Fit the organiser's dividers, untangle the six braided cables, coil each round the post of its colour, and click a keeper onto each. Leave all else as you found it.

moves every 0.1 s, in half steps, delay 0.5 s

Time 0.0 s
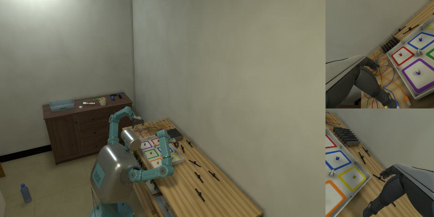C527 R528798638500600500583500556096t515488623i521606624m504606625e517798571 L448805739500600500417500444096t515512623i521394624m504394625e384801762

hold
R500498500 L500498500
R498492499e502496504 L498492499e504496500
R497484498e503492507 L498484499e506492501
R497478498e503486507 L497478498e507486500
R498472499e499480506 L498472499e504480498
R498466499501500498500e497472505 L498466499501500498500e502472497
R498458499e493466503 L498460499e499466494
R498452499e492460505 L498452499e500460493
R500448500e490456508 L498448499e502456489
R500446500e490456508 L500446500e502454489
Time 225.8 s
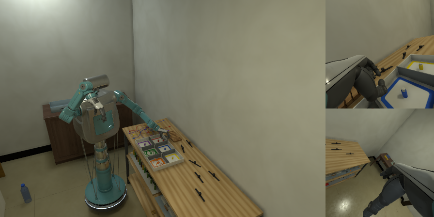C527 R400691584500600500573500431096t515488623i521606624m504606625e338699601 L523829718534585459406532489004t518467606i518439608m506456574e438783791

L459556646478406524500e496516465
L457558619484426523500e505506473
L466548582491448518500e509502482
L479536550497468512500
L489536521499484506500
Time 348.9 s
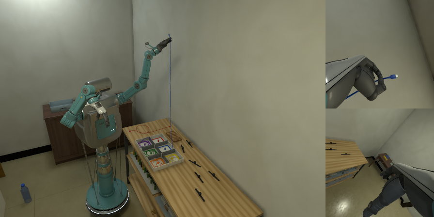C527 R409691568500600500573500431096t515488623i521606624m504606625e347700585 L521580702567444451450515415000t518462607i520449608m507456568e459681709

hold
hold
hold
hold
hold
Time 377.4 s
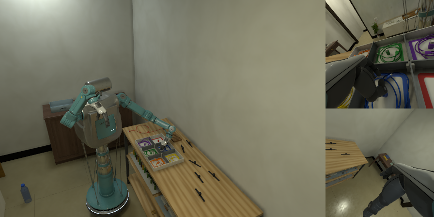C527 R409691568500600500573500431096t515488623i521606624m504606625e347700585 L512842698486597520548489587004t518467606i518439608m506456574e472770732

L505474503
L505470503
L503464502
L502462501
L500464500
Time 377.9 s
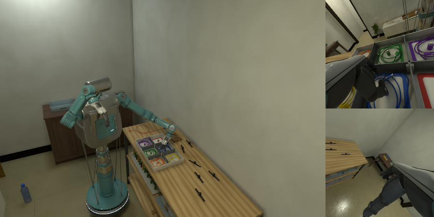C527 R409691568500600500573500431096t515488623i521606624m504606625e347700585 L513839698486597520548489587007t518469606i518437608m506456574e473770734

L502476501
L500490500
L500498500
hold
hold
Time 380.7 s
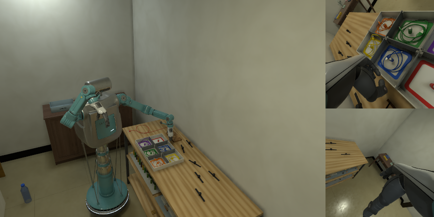C527 R409691568500600500573500431096t515488623i521606624m504606625e347700585 L530827722498592539465462586005t518467607i518438608m506457574e467770766

L525492574493426470500
L527484575488424467500
L527478578483422466500
L527474582480418464500
L522474586476414462500
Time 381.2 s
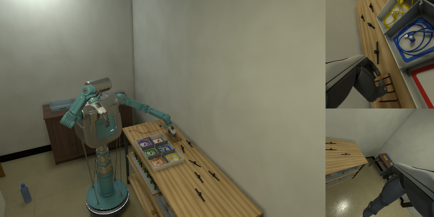C527 R409691568500600500573500431096t515488623i521606624m504606625e347700585 L536830739497591541416476548005t518467607i518438607m506457574e460771776

L517476588473410460500
L508482590470408461500
L497492592469406460500
L487504593469406460500
L471520593470404461500
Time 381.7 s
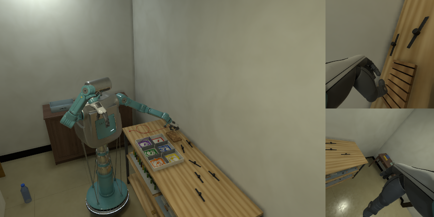C527 R409691568500600500573500431096t515488623i521606624m504606625e347700585 L543825757500596528401503489005t518467607i518438607m506457574e455774778

L458534591473404464500e482530472
L448550588476408466500e483526473
L441558584481412470500e488522474
L443562570487424476500
L451556557492440483500
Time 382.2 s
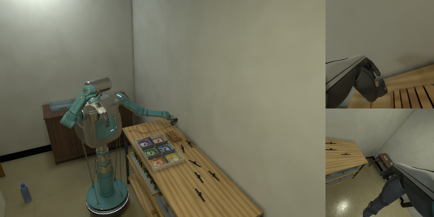C527 R409691568500600500573500431096t515488623i521606624m504606625e347700585 L544822780521597510446520418005t518467607i518438607m506457574e449783774

L465542537496458491500
L477532521499474494500
L490532508499488497500
L496536502
L500532500
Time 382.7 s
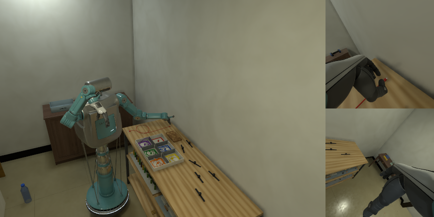C527 R409691568500600500573500431096t515488623i521606624m504606625e347700585 L532833803540590516525506403005t518467607i518438607m506457574e446789768

L501524498
L501514498
L500506500
L500504500
hold
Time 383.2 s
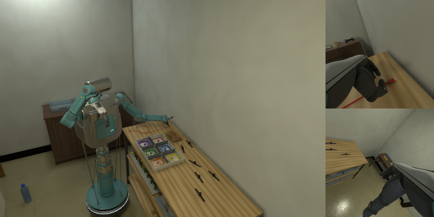C527 R409691568500600500573500431096t515488623i521606624m504606625e347700585 L526843809541588523546502411005t518467607i518438607m506457574e447790765

hold
hold
L500502500
L500508500500498500500
L500512500
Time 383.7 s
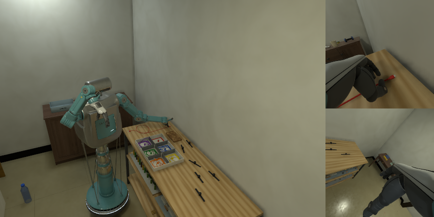C527 R409691568500600500573500431096t515488623i521606624m504606625e347700585 L526846809540588523545502411005t518467607i518438607m506457574e448789764

L500512500500498500500
L498510499
L498512499
L500512500
L500510500
L500510500
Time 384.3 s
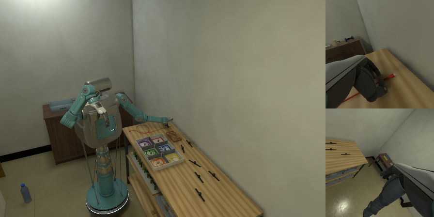C527 R409691568500600500573500431096t515488623i521606624m504606625e347700585 L526848809540588523546502411005t518467607i518438607m506457574e449789763

L500512500
L500510500
L500500500
hold
hold
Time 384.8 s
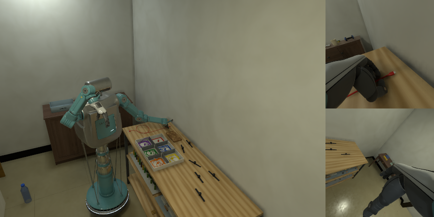C527 R409691568500600500573500431096t515488623i521606624m504606625e347700585 L526851809540588524547503412005t518467607i518438607m506457574e450788762

hold
hold
L500500500
Lt499496500i500503501
Lt500495500i501505501
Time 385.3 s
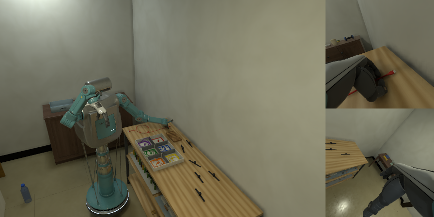C527 R409691568500600500573500431096t515488623i521606624m504606625e347700585 L526852809540588524547502412005t518467606i518438607m506457574e450788762

hold
Li500506500
Li500506499
Lt500499500i501506499
Lt500498500i501505499
L500502500t500496500i501505499
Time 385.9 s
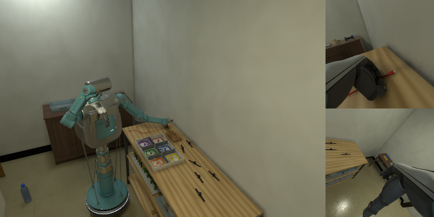C527 R409691568500600500573500431096t515488623i521606624m504606625e347700585 L526852809540588524547502412000t518464607i519442609m506457574e450788762

hold
L500504500t500499499i500502499
Lt500496497i501504497m500500498
L500506500500498500500t500495497i501505496m500500497
Lm500500497
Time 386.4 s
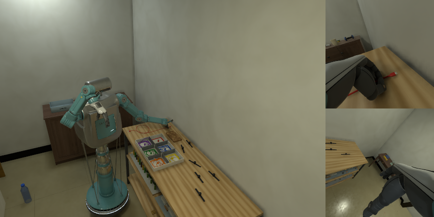C527 R409691568500600500573500431096t515488623i521606624m504606625e347700585 L526852809540588524547502412000t518462607i519449608m506457574e450788762

Lm500500497
Lm500500497
L500500500m500500497
L500494500499500502500m500500497
L498486499498502503500m500500497
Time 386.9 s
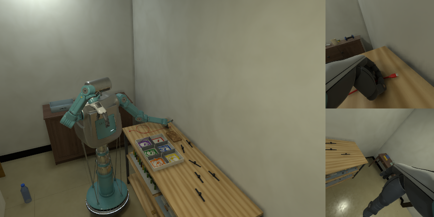C527 R409691568500600500573500431096t515488623i521606624m504606625e347700585 L526852809540588524547502412000t518462607i520449608m506456572e451788762

L494468499502504489500t500497498i500504498
L486448496513506468500
L471424494521508454500m500500501
L457406490527510448500
L441396485530508451500t500496498
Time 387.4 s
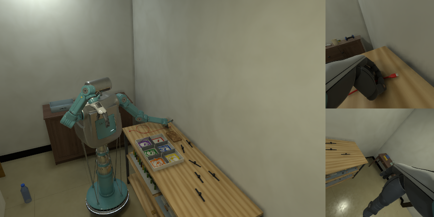C527 R409691568500600500573500431096t515488623i521606624m504606625e347700585 L526851808540589523547502412000t518462607i520449608m506456568e451788762

L430392480532506456500t500495498e386516521
L425390480532502459500i501504497e401506516
L425390480536496461500i501505497m500499499e419502506
L430388480537488462500m500499498e442502495
L436386482539480460500t500495497e465504488
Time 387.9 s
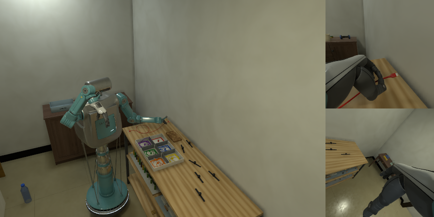C527 R409691568500600500573500431096t515488623i521606624m504606625e347700585 L519830806569564533541503409000t518462607i519449608m506456567e424798767

L442382483536472456500e490506482
L447380484534468453500m500500499e512508481
L452378482528464458500e531510479
L454374483521462466500e549510478
L458372484511462474500
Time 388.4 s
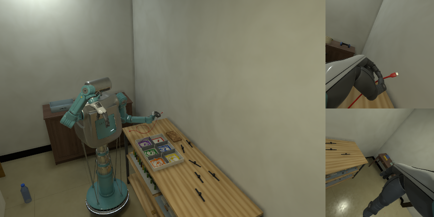C527 R409691568500600500573500431096t515488623i521606624m504606625e347700585 L502802802582529550547515413000t518462607i520449608m506455566e406799769

L460372485505464477500e572508452
L463370487502466478500e583508426
L466372486502470478500e593498426
L469370486501474475500e605484433
L472368485503478472500e613468457
